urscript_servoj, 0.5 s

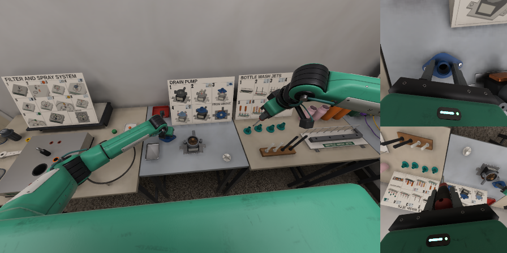R joints 107 76 -106 135 -106 81 -141, 467 -347 1216, 34 -8 -94, -33 92 -20, 33. L joints 44 25 -69 85 -142 70 41, 625 91 889, 29 -9 -95, -27 -96 1, 44. Torso joints 839. Base. Head -5 53. Camera 130 -9 1622, 60 -6 -80, -9 -100 0
servoj([1.8755, 1.3277, -1.8571, 2.3598, -1.8549, 1.4195, -2.4577]) # right
rq_move(179) # right
servoj([0.7622, 0.4306, -1.1988, 1.4801, -2.4806, 1.2302, 0.7174]) # left
rq_move(153) # left
set_torso([0.839])
set_base([0.000, 0.000, 0.0000])
set_head([-0.0941, 0.9198])

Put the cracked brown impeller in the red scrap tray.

servoj([1.8762, 1.3291, -1.8566, 2.3612, -1.8550, 1.4200, -2.4575]) # right
rq_move(255) # right
servoj([0.8029, 0.4505, -1.1824, 1.6080, -2.4607, 1.3371, 0.7537]) # left
set_base([0.000, 0.000, -0.0002])
set_head([-0.0967, 0.9180])
